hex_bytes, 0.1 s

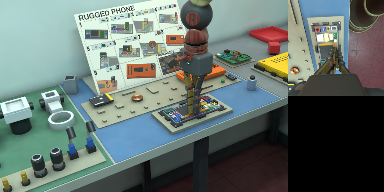R 122 505 824, 0 100 -1, 47 -1 -88, 0. Camera 545, -3 48 87, 100 6 0

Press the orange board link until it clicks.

802802817800800800FFF
